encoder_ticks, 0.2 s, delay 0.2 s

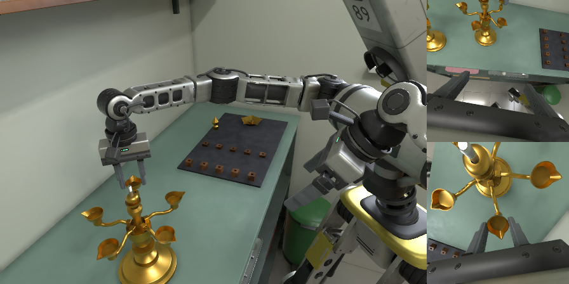R joints 98 23 -93 44 -83 95 -65, 603 -237 208, -1 3 -100, 100 -7 -1, 41. L joints 115 46 -76 137 -80 74 -132, 313 47 326, 37 -44 -82, -76 -65 0, 110. Torso joints 415. Base. Camera 593 381 665, -27 -81 -52, -94 34 -3
3163,2315,990,2544,1099,3133,1303,41,3352,2567,1188,3607,1133,2889,550,110,415,0,0,2048

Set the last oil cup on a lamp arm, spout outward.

3153,2309,988,2536,1096,3126,1301,31,3353,2567,1188,3607,1134,2889,550,110,415,0,0,2048
